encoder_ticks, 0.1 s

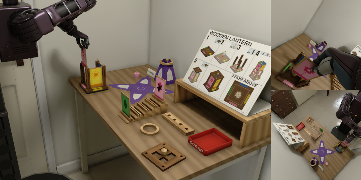R joints 108 -14 -114 100 -114 80 -53, 422 172 1061, 7 2 -100, 99 -12 6, 0, tips 12 33 104, 20 44 106, 5 44 105, -8 33 49, -17 32 45. Torso joints 766. Base. Camera -144 -1269 1512, 49 76 -42, 84 -54 1
3276,1883,751,3185,756,2960,1450,0,12,33,104,20,44,106,5,44,105,-8,33,49,-17,32,45,766,0,0,2048

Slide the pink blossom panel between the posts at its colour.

3268,1879,743,3182,748,2957,1456,0,14,51,97,18,36,104,4,38,101,-8,33,49,-16,32,45,766,0,0,2048
